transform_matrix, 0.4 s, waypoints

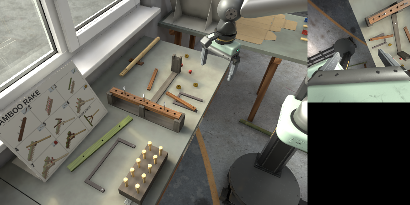R 221 -406 339, 0 0 -100, -33 -94 0, 110. Camera 932 -272 878, -61 -34 -72, -48 88 0
matrix: 0.945 -0.328 0.000 0.221 -0.328 -0.945 0.000 -0.406 0.001 0.000 -1.000 0.339; gripper: 0.110

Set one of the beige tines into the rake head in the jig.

matrix: 0.904 -0.427 -0.001 0.367 -0.427 -0.904 -0.002 -0.437 0.000 0.002 -1.000 0.334
